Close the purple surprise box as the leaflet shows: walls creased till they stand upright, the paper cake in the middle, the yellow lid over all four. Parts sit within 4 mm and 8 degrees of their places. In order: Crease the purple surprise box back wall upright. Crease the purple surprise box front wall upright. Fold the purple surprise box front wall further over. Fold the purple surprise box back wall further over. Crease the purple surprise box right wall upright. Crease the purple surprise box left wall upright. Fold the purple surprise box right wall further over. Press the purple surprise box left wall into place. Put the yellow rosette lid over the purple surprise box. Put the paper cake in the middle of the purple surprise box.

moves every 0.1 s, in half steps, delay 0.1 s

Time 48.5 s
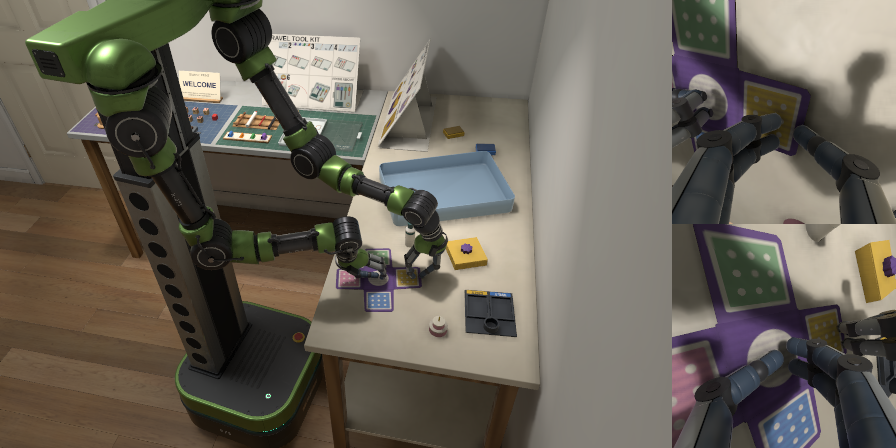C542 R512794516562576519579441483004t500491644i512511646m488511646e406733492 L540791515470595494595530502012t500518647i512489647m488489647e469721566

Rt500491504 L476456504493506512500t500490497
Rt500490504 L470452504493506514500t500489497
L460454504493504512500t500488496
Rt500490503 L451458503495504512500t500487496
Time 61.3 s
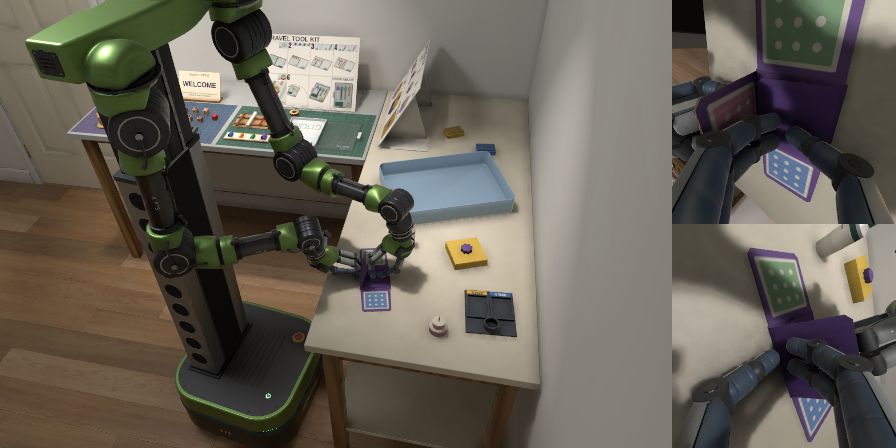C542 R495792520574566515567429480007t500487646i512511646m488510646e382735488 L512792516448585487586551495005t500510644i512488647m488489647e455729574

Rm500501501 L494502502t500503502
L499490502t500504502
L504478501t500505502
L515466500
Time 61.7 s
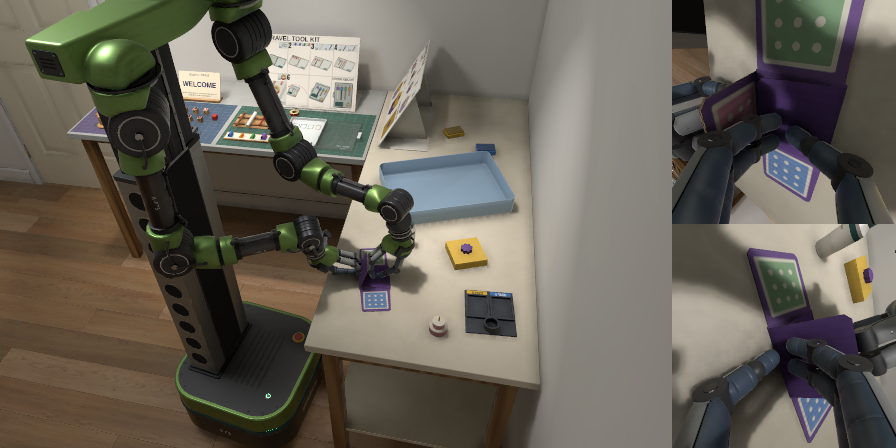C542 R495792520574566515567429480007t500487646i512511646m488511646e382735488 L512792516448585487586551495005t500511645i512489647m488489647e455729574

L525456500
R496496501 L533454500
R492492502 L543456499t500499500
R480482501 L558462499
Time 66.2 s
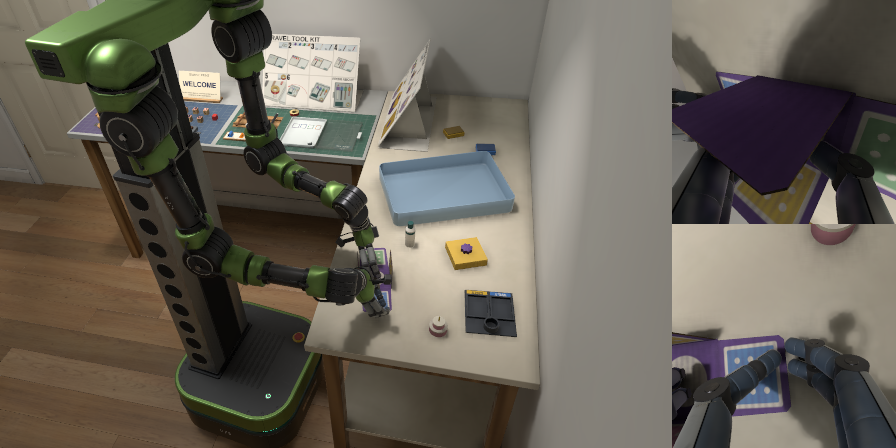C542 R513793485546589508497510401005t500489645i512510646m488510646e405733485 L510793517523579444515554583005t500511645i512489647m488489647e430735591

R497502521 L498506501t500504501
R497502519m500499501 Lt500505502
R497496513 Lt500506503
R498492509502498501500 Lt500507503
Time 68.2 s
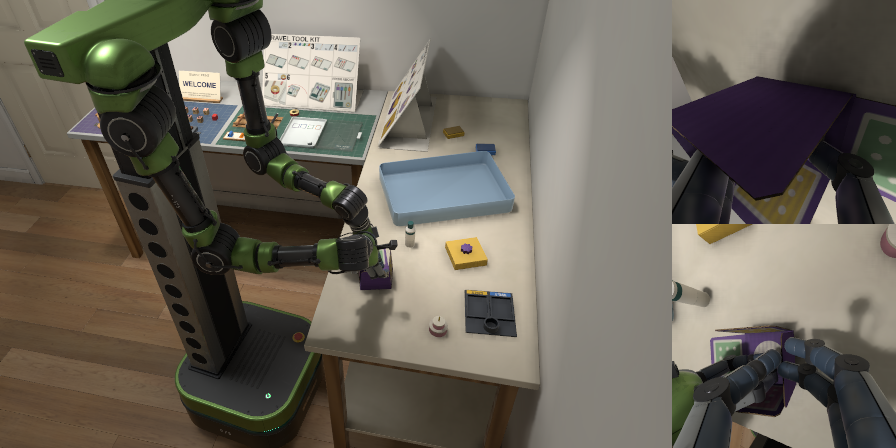C542 R514774503535591524504524403000t500488645i512510646m488502643e410732486 L510793517523579443515555582005t500511645i512489647m488489647e430735591

R501492479502498501500m500506502 L500480516502500501500t500514504
R501510510507496502500 L503468534504498501500
R498528538509494504500 L504466561506498500500
R495540553511496503500 L502470584508496498500t500498499
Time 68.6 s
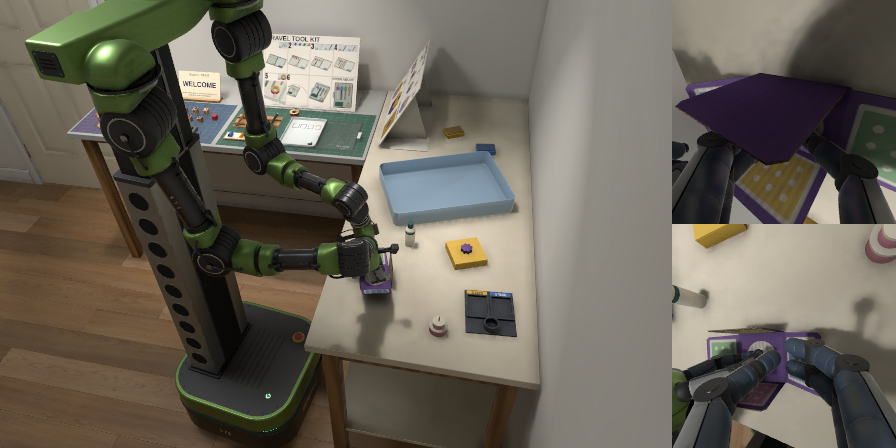C542 R514773499534590526505526403004t500488645i512510646m488509646e411732485 L510791519522580444515554583016t500522649i512489647m488489647e429735592

R494546557513496503500 L498482602510494497500t500490497
R492550556513496503500 L495492607512494499500t500489497
R492548548511496503500 L493500599512494499500
R492544539509498504500 L492508589510494499500
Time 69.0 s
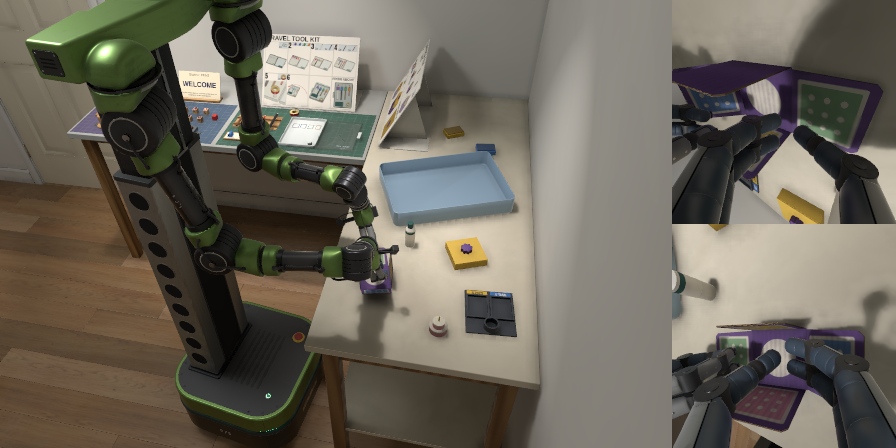C542 R514781509531589533507533406005t500488645i512510646m488510646e412732486 L511787535524582449513549586010t500516647i512489647m488489647e423735596

R495538526 L491514569508496500500
R494532516504500501500 L492518548506496500500t500499499
R496520507 L492514525
L496508509
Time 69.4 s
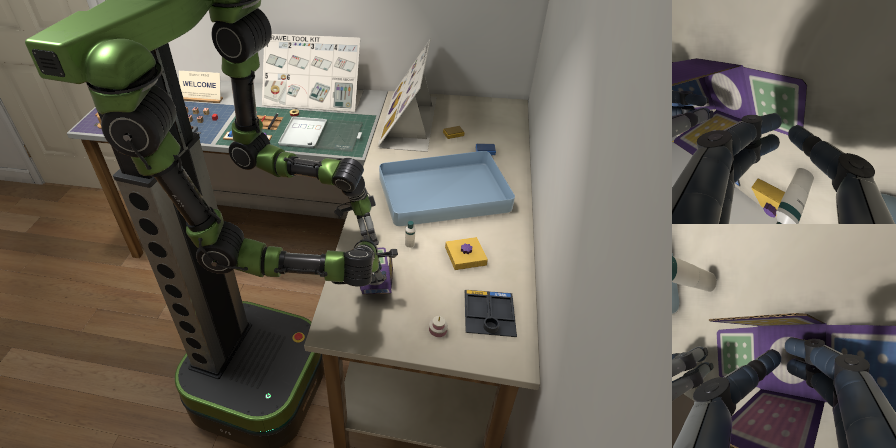C542 R513788514529588537507537407005t500488645i512510646m488510646e413732487 L510789548526585454510545589007t500513646i512489647m488489647e417734599

hold
hold
hold
R494498500490504494500
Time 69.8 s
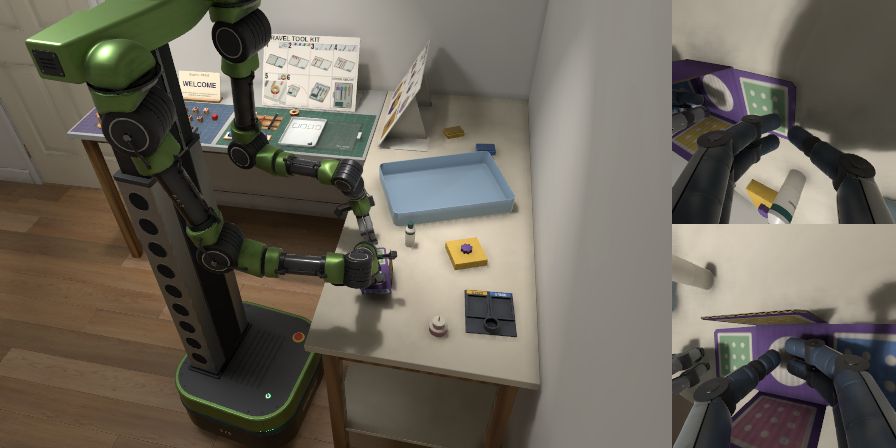C542 R513790515530588538507537407005t500488645i512510646m488510646e413732487 L509790549526585455510544589006t500512645i512489647m488489647e417734599

R487498497480510489500
R482498496471514485500
R481496497471514483500 L496498499
R482496496471514483500
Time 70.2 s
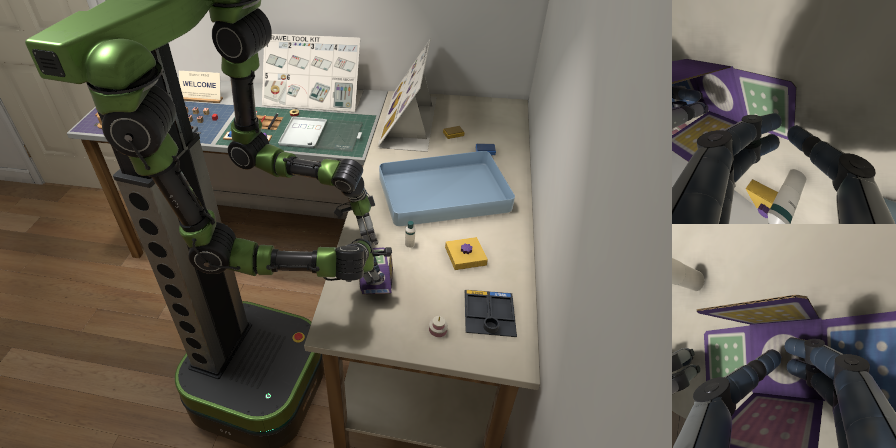C542 R511789514537590525504526403005t500488645i512510646m488510646e407733488 L509790549526585455510544589006t500512645i512489647m488489647e417734599

R482500496471514483500 L498502499500498500500
R489510497 L499512498
R493522498490506492500 L499522498
R498526499497502497500 L498524499
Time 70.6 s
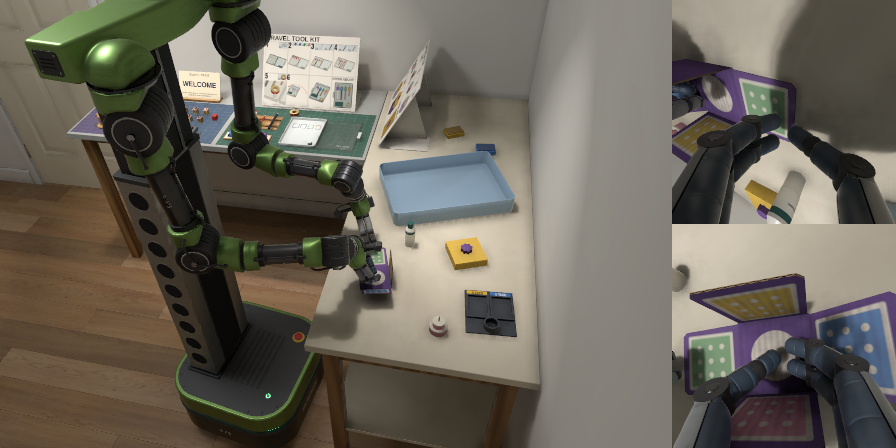C542 R509790513545589509499511401005t500488645i512510646m488510646e398735490 L509791549526585455509544589006t500512645i512489647m488489647e417734599

R496524501 L498518499
R498514501 L498508492
Rm500501501 L498504484
L499502482t500502501
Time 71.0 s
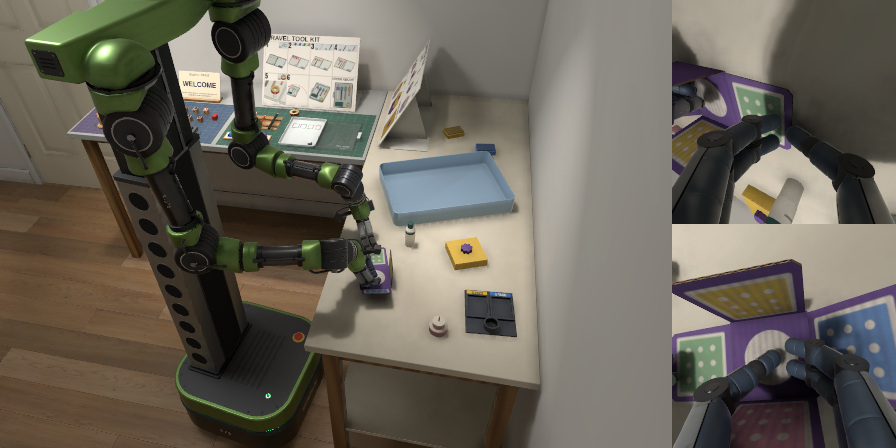C542 R509793513547588508498510401004t500488645i512510646m488509645e397734490 L509794548526585455509544589005t500511644i512489647m488489647e417734599

Rm500502502 L500502484
L500498485498502501500
Rm500502502 L501492487496502501500t500501501
Rm500502502 L501486489494504502500t500500501
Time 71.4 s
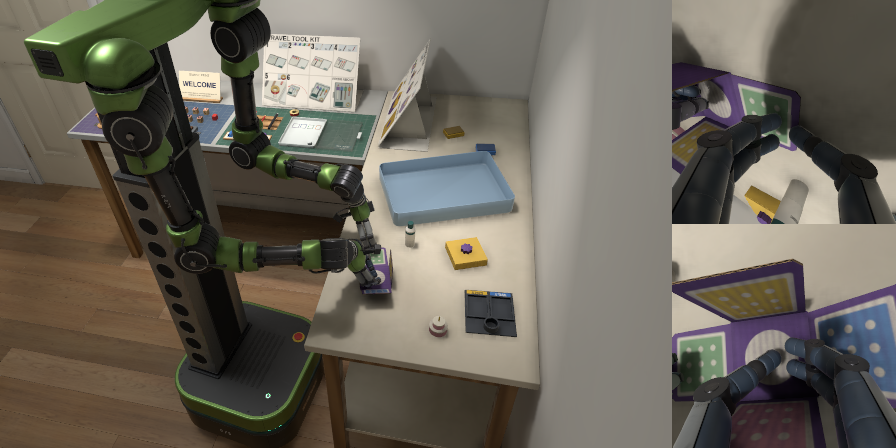C542 R509793513547588508498510400004t500488645i512510646m488509645e397734490 L509793547526586455509544589008t500514646i512489647m488489647e418734599

Rm500503503 L502478491494504502500
L501468489492506500500t500495499
L500460485490508501500t500493499
Rm500504503 L501454479488510503500t500491498
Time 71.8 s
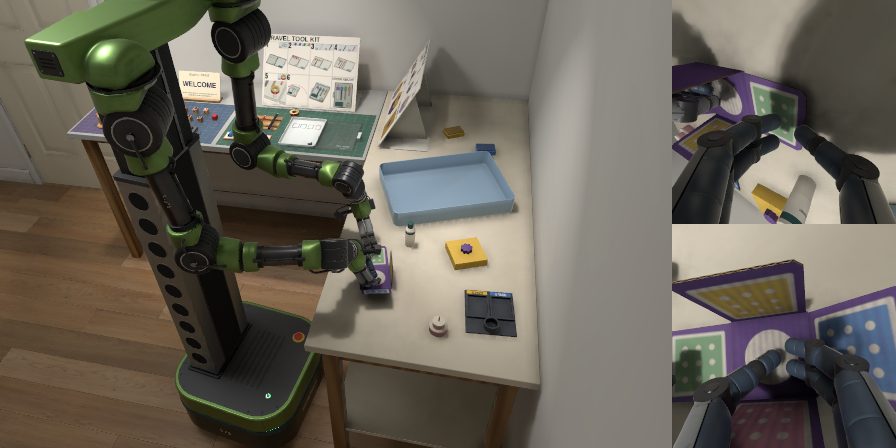C542 R509793513546588508498510401004t500488645i512510646m488509646e397735490 L509789546524584452511546588013t500519648i512489647m488489647e418734598

L501452473488510503500t500489497
L500452463488508503500t500487496
L501454458492506502500t500494498
L500458454494504502500t500501500
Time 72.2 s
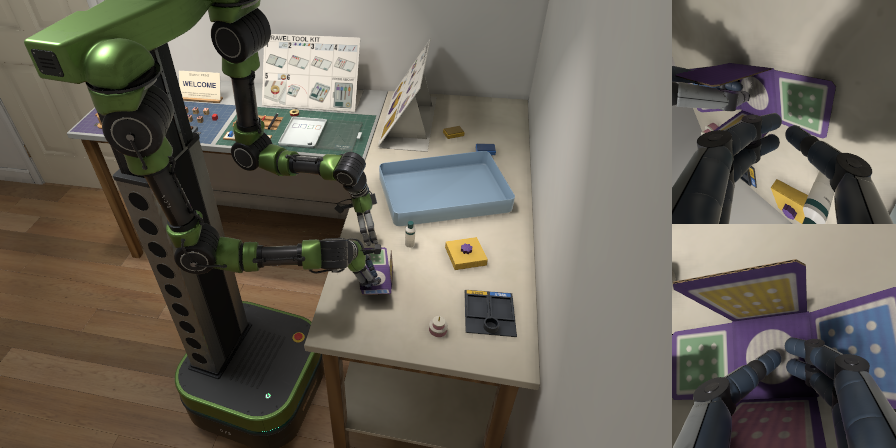C542 R509793513546588508498510401004t500488645i512510646m488509646e397735490 L509781541520582446515552584003t500509645i512489647m488489647e420734597

Rm500505503 L500466454t500504501
Rm500506503 L498476455
L500482461t500502500
Rm500506503 L500492485
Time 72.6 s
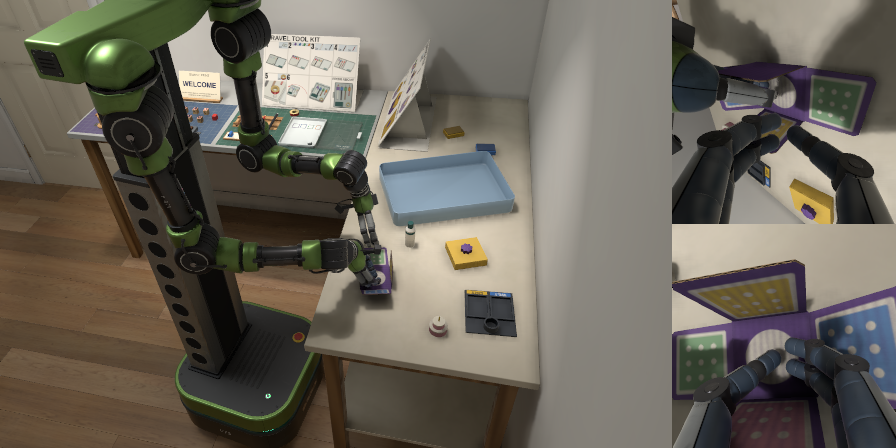C542 R509793513546588508498510401004t500488645i512510646m488509646e397735490 L509776533519581445516553583006t500512646i512489647m488489647e424735595

Rm500506503 L499498513
R497504503 L498508540
R496494501m500507503 L497516552
R498470494503500503500 L501516551
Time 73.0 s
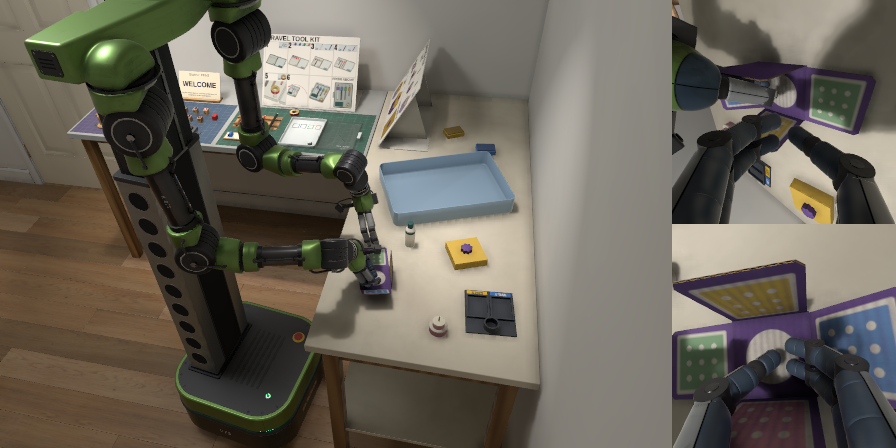C542 R509793513546588508498510401004t500488645i512510646m488509647e397735490 L509776535519581444516553583006t500512645i512489647m488489647e424735595

R504444482503498505500 L503512543
R511424456506496507500m500500499 L506508540
R515422430509494510500m500496498 L506510540
R512438404512492513500 L507514542
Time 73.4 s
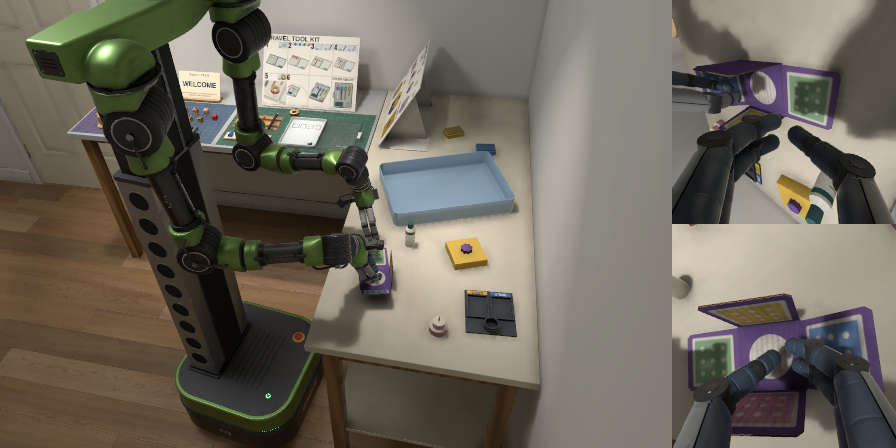C542 R510784508543589511499513401007t500488645i512510646m488514648e399734490 L511778543519581444516554583006t500512645i512489647m488489647e420735597

R510460390514490513500 L506516540
R503490385513490511500m500498499 L505520534
R499512395515490509500 L503520526
R496528420512494505500 L499520519
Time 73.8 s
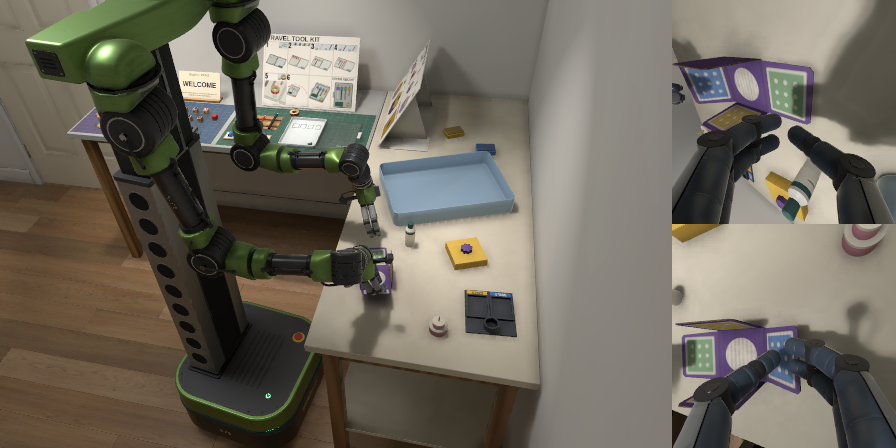C542 R511778490536591521504521402005t500488645i512510646m488511647e407733485 L512781549519581444516554583006t500512645i512489647m488489647e418734597

R496532447509496504500 L499518511
R495524472
R497512488 L499506502
hold
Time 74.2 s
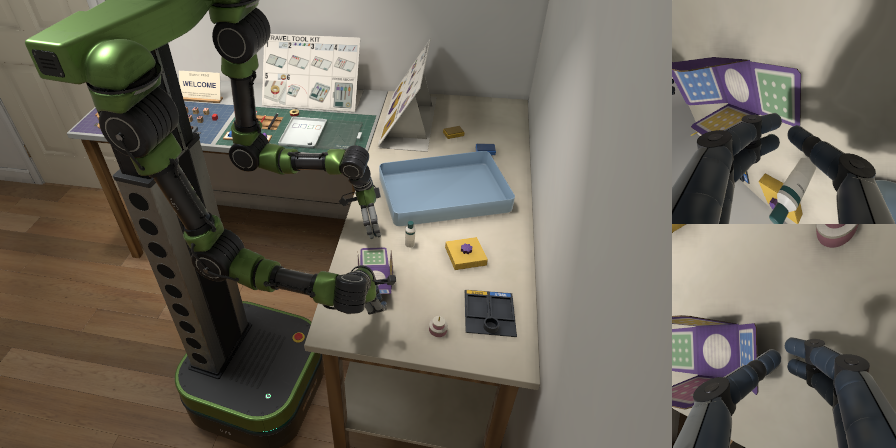C542 R511783481534590527506526404005t500488645i512510646m488510647e412731481 L512784551519581444516554583006t500512645i512489647m488489647e417734597

hold
hold
R499478511498500499500 L498488501
R500456525494502500500 L496478499502498499500
R500444556489506497500 L493474498504496499500
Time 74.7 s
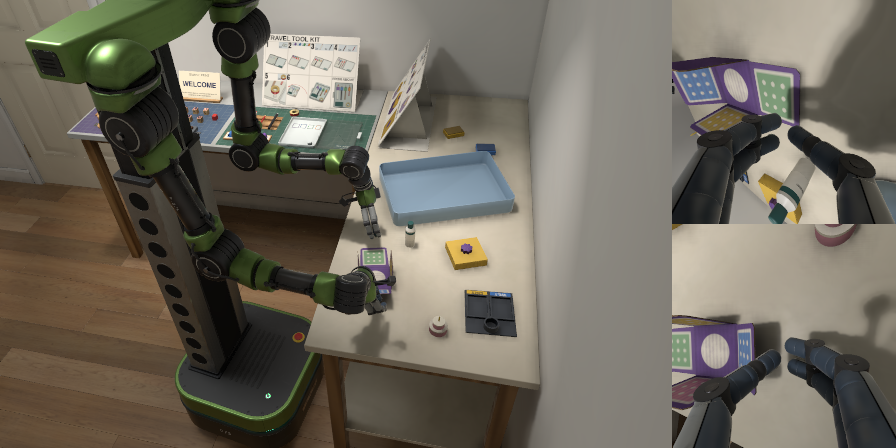C542 R511782481534590526506526404005t500488645i512510646m488510647e412731481 L512784551519581444515553583006t500512645i512489647m488489647e417734597

R500450587486510495500 L490480494508494498500
R496476611485512491500 L489498490512492497500
R492504620486512487500 L488518487514492496500
R486538611488510485500 L491534488512492497500
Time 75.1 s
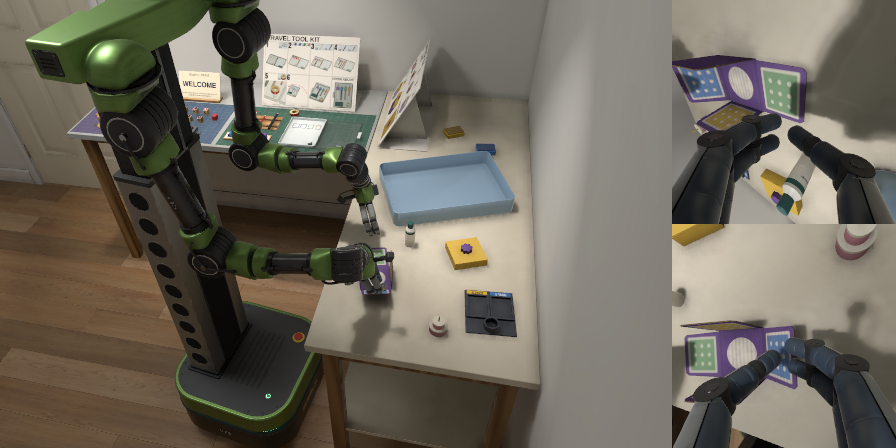C542 R511774494537591517501518402005t500488645i512510646m488510647e407733486 L511781550522583448513550586006t500512645i512489647m488489647e417734597

R483562593490508484500 L494542491507494496500
R484574564493506487500 L495540495
R487574537 L496536499
R491562515 L498534499502500499500
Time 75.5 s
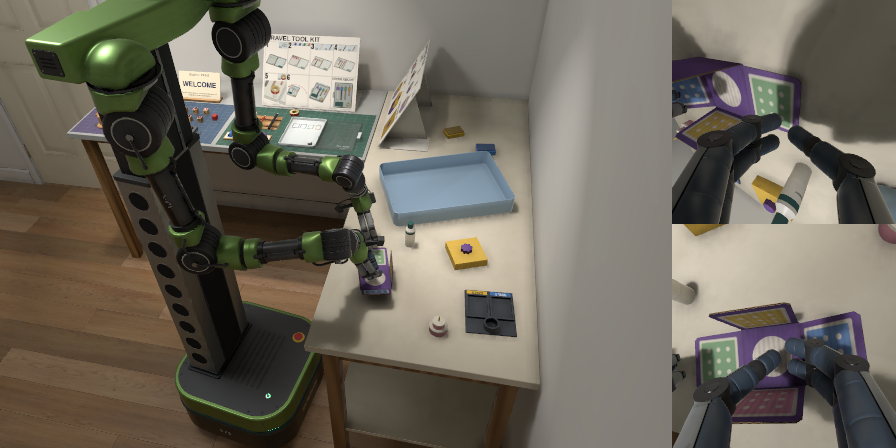C542 R510781509544589509498512401005t500488645i512510646m488510647e398734490 L510787549525585454511545589006t500512645i512489647m488489647e417734598

R495548505499500498500 L498532501
R498536501 L500528500
R498526501 L498518499
R498516501 L498510492
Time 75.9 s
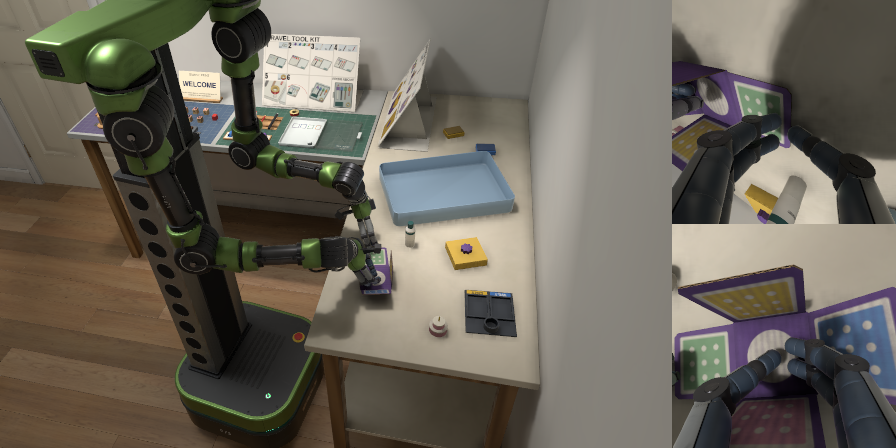C542 R509792513546588508497510401005t500488645i512510646m488510647e397735490 L510793549525585455511544589006t500512645i512489647m488489647e417734598

Rm500501501 L498506484
R496510501 L499504480
Rm500502502 L499502482t500504502
L498498486
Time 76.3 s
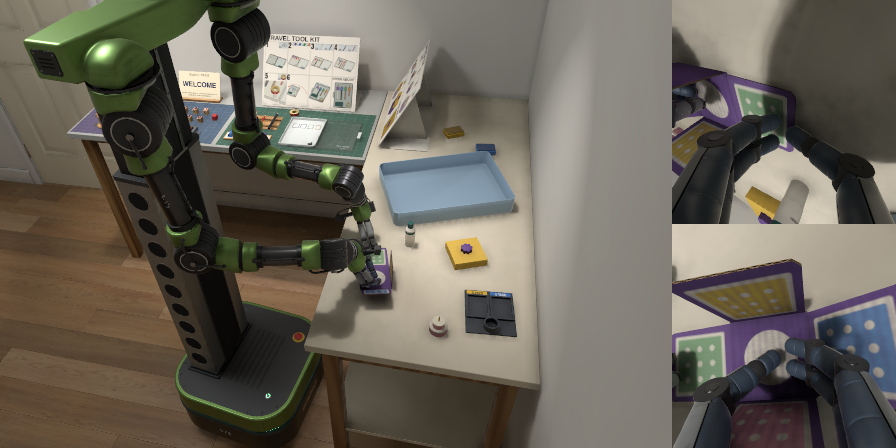C542 R509793512547588507497510401004t500488645i512510646m488509645e397734490 L510794547526585455511544589005t500511644i512489647m488489647e418734598

Rm500502502 L499494488496502501500t500502502
Rm500502502 L499488490494504502500
L501480489494504502500
Rm500503503 L501470489492506502500t500497500
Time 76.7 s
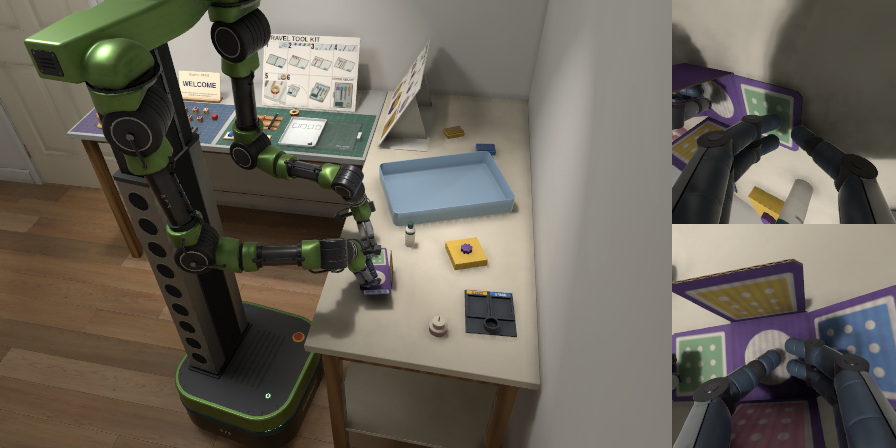C542 R509793512547588507497510401004t500488645i512510646m488509645e397735490 L510793546525585454511544589011t500516647i512489647m488489647e419734598

L502460485490508503500t500494499
L501454479488510503500t500492498
Rm500504503 L501450473488510503500t500489497
L500450463488510503500t500488496
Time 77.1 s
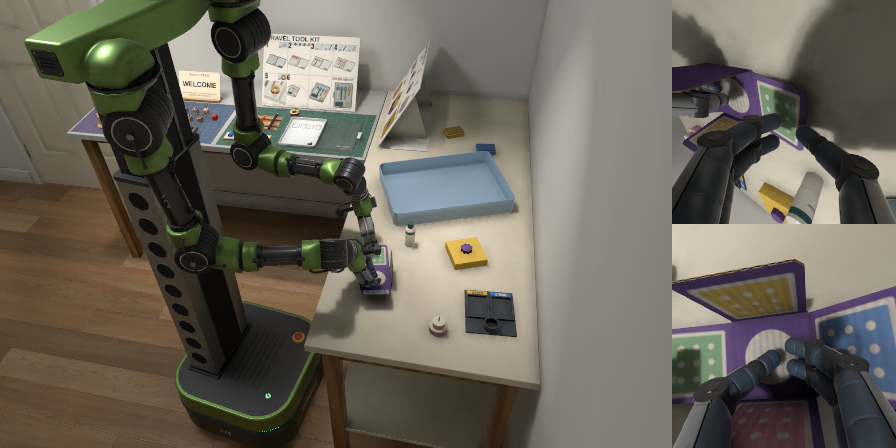C542 R509793512547588507497510401005t500488645i512510646m488509646e397735490 L510787545522584450514548587014t500520649i512489647m488489647e419734598

Rm500503503 L500454452490508503500t500486495
L500462444t500487495
L499472442t500492497
L498480447t500498499
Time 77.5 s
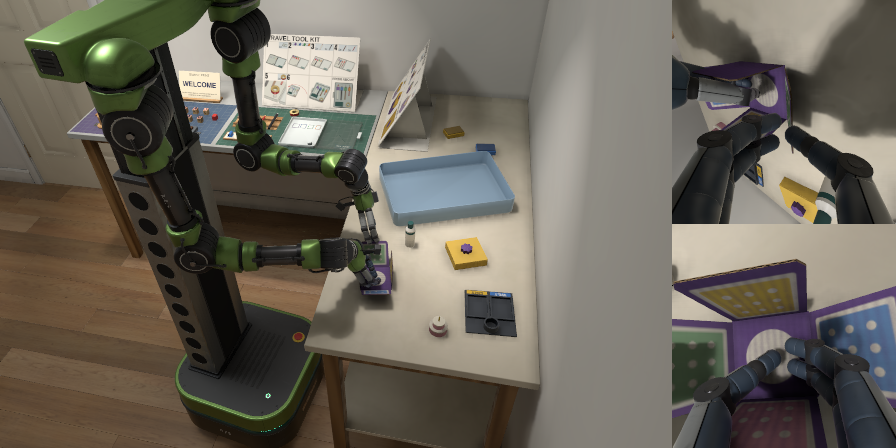C542 R509793512547588507497510401005t500488645i512510646m488510647e397735490 L510778538519582445517552584001t500507644i512489647m488489647e422735596

L499486457t500501501
Rm500506503 L498492486t500503501
L498498515498500501500t500505502
R497504503 L498508540t500506502
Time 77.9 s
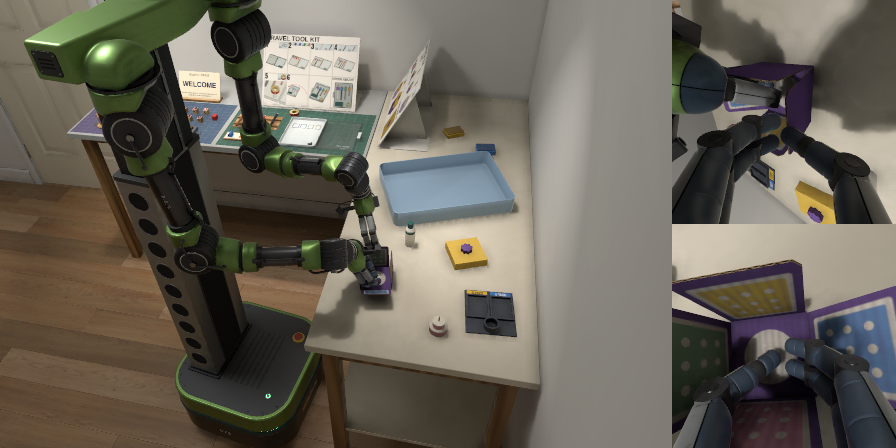C542 R509793512547588507497510401004t500488645i512510646m488508646e397735490 L510775531518581445517553583000t500506643i512489647m488489647e426735594

R496494501m500507503 L499516552t500506502
R500470494503500503500 L503516549t500505502
R503444481503500505500 L505510542
R509424456506498507500m500500499 L506506538t500501501
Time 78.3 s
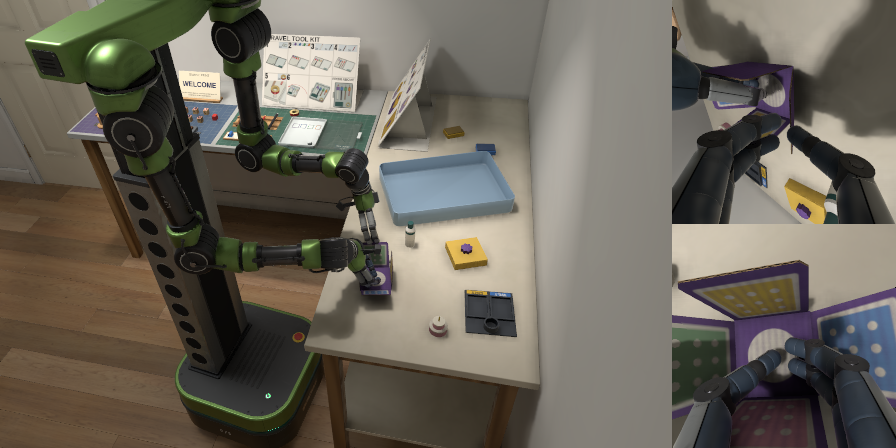C542 R509792512546589508497510401006t500488645i512510646m488513648e397735490 L510778538518581444517553583006t500512645i512489647m488489647e422735596

R510422429509494510500m500497498 L506508540t500499500
R512438404511492511500m500496498 L507512542
R508458388514490513500 L507516542
R503490385515490510500 L505520534
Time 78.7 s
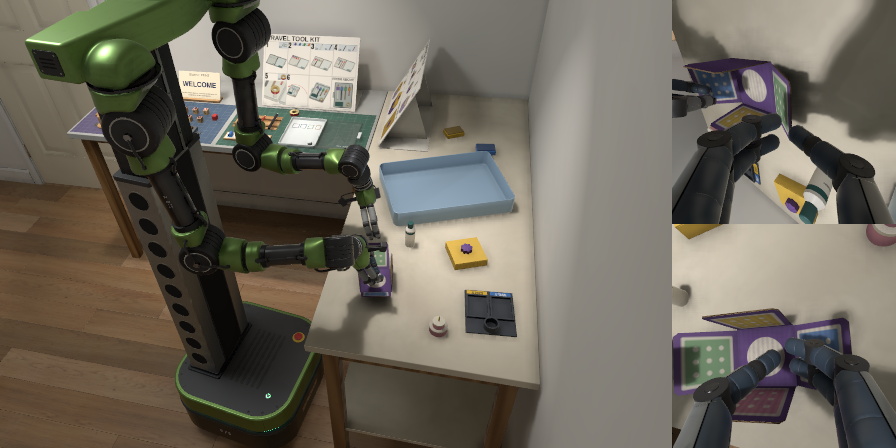C542 R511779502541590513499515401006t500488645i512510646m488512647e402734488 L512779545518581444517554583007t500513646i512489647m488489647e420735596

R497514395515490509500 L503520526
R496530420512492505500 L500520516
R494532448507496504500 L499518511
R495524472
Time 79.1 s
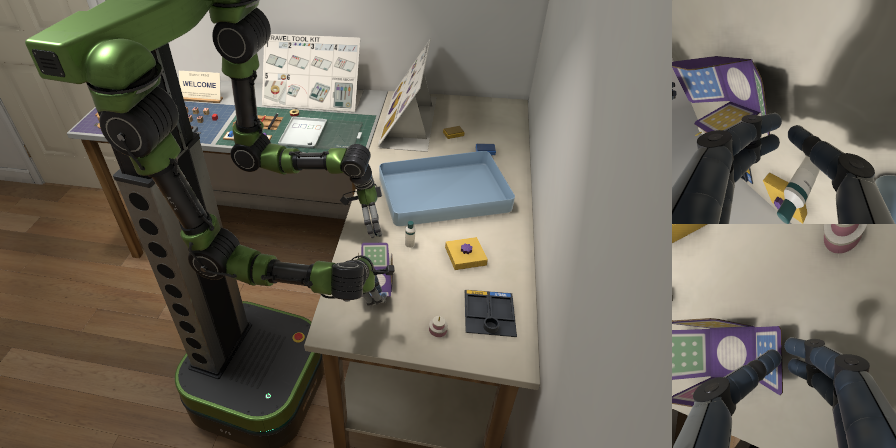C542 R511780484535591524504524403005t500488645i512510646m488511647e410732482 L513783550518581444517553583007t500513646i512489647m488489647e419734596

hold
R498504499500500500500
hold
hold
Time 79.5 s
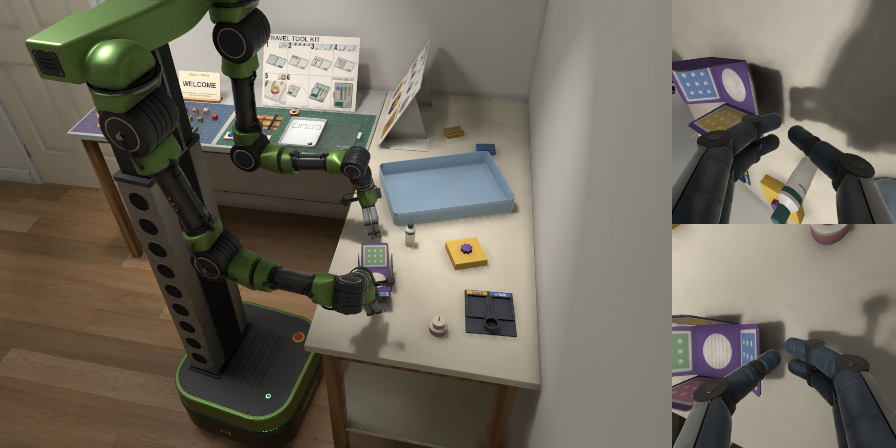C542 R510783481534590526504526403005t500488645i512510646m488511647e411732481 L513784551518581444517553583007t500513646i512489647m488489647e418734596

R496512499500502500500 L503512497500504500500
R492524500500506500500 L508520492500506500500
R492526510 L506522484
R495516522 L503512479
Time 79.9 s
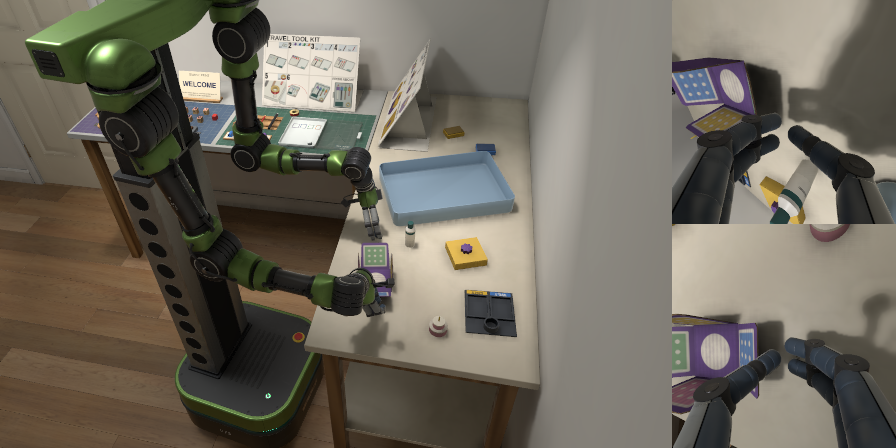C542 R510785480534590525503526403005t500488645i512510646m488511647e411732481 L513786550517581444518553583007t500513646i512489647m488489647e419735596

R496502526502500499500 L500506484
R498490523504498501500
R500480525509498502500
R502472531514496505500t500500501 Li500499500
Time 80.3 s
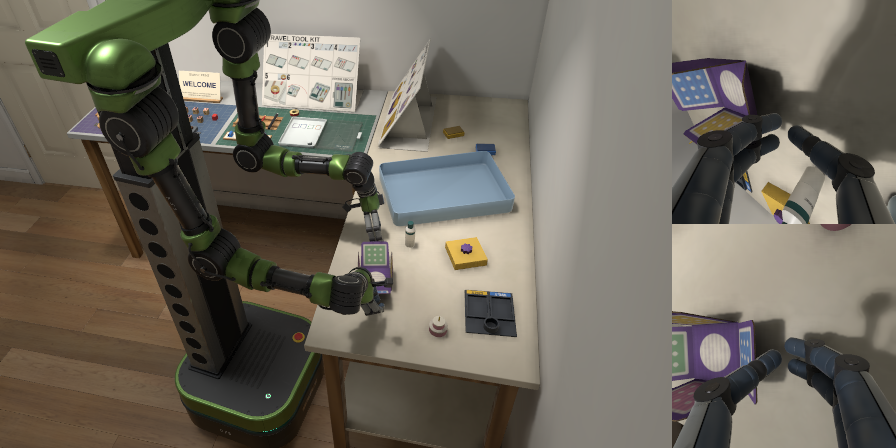C542 R509786484534590526502527404005t500489645i512510646m488511647e410732482 L514788547517581444519553582006t500513646i512490647m488489647e421735596

R502470539518494506500
R502474545520494505500
R502482555522494505500
R502488562522494506500
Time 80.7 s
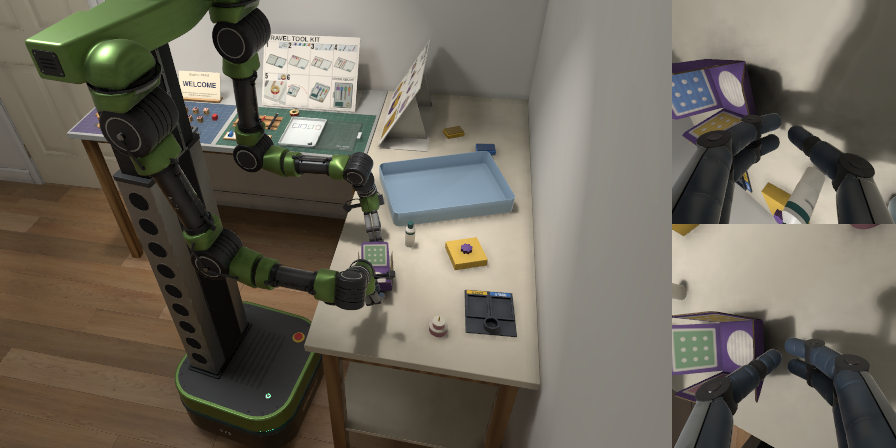C542 R510782490531588535504536407004t500489646i512510646m488511647e412732482 L514788547517581444519553582007t500513646i512489647m488489647e421735596

R501498566522494506500
R501506566520494505500
R499516560
R500524556
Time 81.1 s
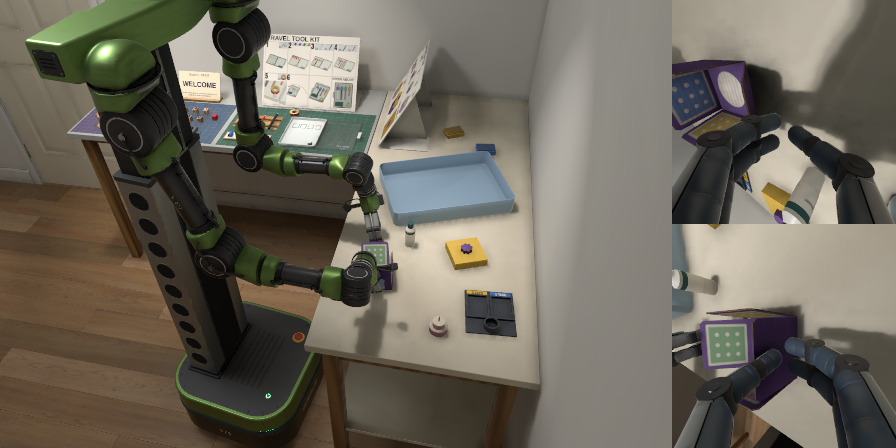C542 R511781502526584547505548412004t500489646i512510646m488511647e414731483 L514788547517581444519553582007t500513646i512489647m488489647e421735596

R500530548
R499532542
R498532532t500499499
R498532523
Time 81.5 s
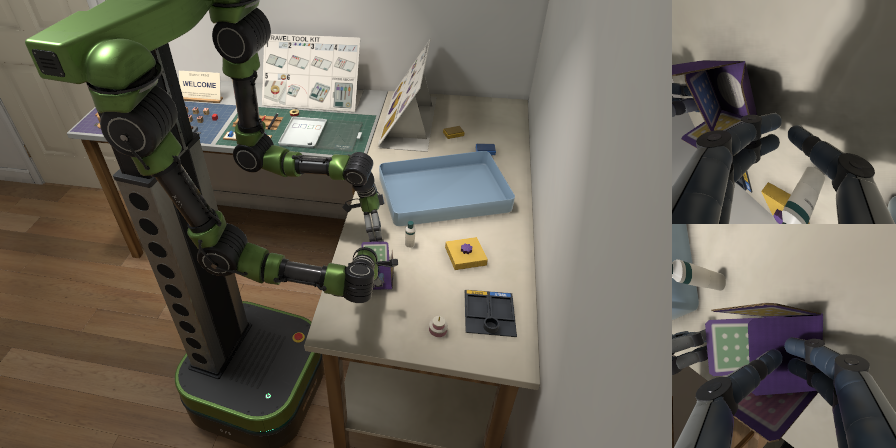C542 R511786510526583550506550414004t500489646i512510646m488511647e415731484 L514788547517581444519553582007t500513646i512489647m488489647e421735596

R499532519
R498530515
R498520509
Rt500500501
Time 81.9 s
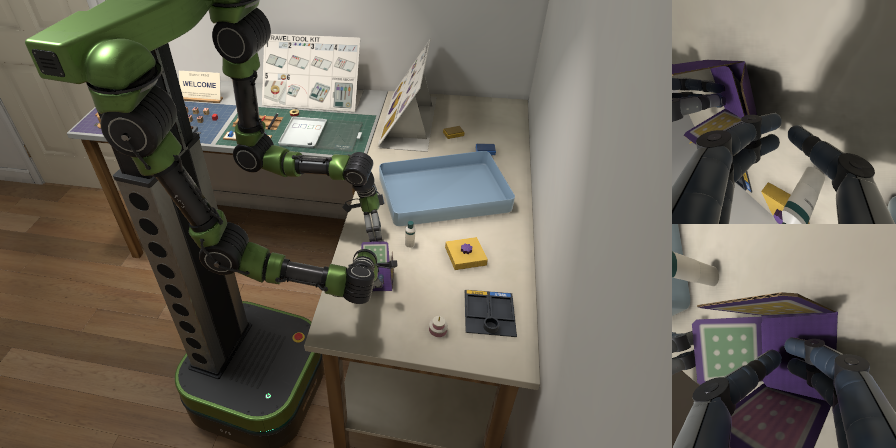C542 R511791514526583550506550414005t500489645i512510646m488510647e415731485 L514788547517581444519553582007t500513646i512489647m488489647e421735596

hold
R499502502
R497490497m500505502
R497476490m500505503
